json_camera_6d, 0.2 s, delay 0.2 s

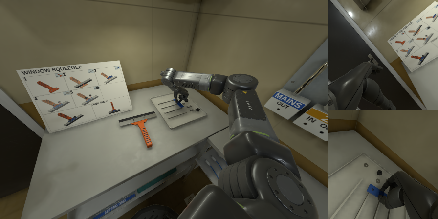R 96 -56 737, -8 74 67, 88 -27 40, 1, tips 15 36 124, 16 61 125, 7 44 67, -10 40 60, -21 40 54. L -532 145 284, -36 32 88, 43 89 -15, 96, tips 15 12 123, 21 -106 124, 4 -106 125, -13 -107 122, -28 -104 102. Base. Head -39 36. Camera 1301, 8 -74 -67
{"right": {"position": [0.096, -0.056, 0.737], "rotation": [-0.477, -0.617, 0.626, 0.876, -0.271, 0.399], "gripper": 0.001, "thumb": [0.015, 0.036, 0.124], "index": [0.016, 0.061, 0.125], "middle": [0.007, 0.044, 0.067], "ring": [-0.010, 0.040, 0.060], "little": [-0.021, 0.040, 0.054]}, "left": {"position": [-0.532, 0.145, 0.284], "rotation": [0.829, -0.323, 0.456, 0.428, 0.892, -0.146], "gripper": 0.096, "thumb": [0.015, 0.012, 0.123], "index": [0.021, -0.106, 0.124], "middle": [0.004, -0.106, 0.125], "ring": [-0.013, -0.107, 0.122], "little": [-0.028, -0.104, 0.102]}, "base": [0.000, 0.000, 0.000], "head": [-0.676, 0.635]}

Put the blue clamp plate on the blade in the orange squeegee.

{"right": {"position": [0.097, -0.063, 0.732], "rotation": [-0.476, -0.617, 0.626, 0.876, -0.271, 0.399], "gripper": 0.000, "thumb": [0.016, 0.048, 0.120], "index": [0.018, 0.049, 0.121], "middle": [0.007, 0.044, 0.064], "ring": [-0.010, 0.040, 0.058], "little": [-0.021, 0.041, 0.051]}, "left": {"position": [-0.533, 0.145, 0.285], "rotation": [0.829, -0.324, 0.455, 0.428, 0.892, -0.145], "gripper": 0.096, "thumb": [0.015, 0.012, 0.123], "index": [0.021, -0.106, 0.124], "middle": [0.004, -0.106, 0.125], "ring": [-0.013, -0.107, 0.122], "little": [-0.028, -0.104, 0.102]}, "base": [0.000, 0.000, 0.000], "head": [-0.676, 0.635]}
